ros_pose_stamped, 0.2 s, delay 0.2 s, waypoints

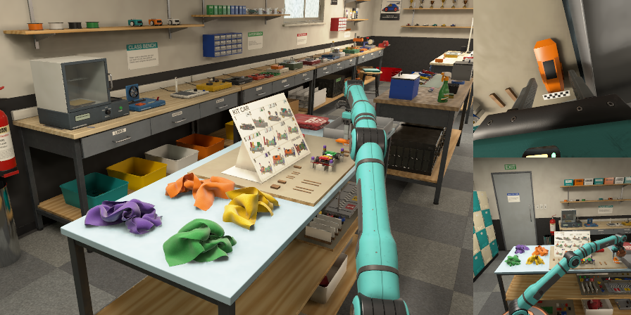R 380 -978 59, 0 0 -100, -22 -98 0, 62. Base. Camera -4 952 618, 43 -84 -33, -89 -46 0
pose: {position: {x: 0.3797, y: -0.9783, z: 0.0589}, orientation: {x: -0.994, y: 0.111, z: 0.002, w: 0.001}}
gripper: {position: 0.0620}
base: {forward: 0.0000, left: 0.0000, turn_left: 0.000}

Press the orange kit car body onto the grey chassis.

pose: {position: {x: 0.3797, y: -0.9783, z: 0.0439}, orientation: {x: -0.994, y: 0.108, z: 0.001, w: 0.000}}
base: {forward: 0.0002, left: 0.0004, turn_left: 0.000}
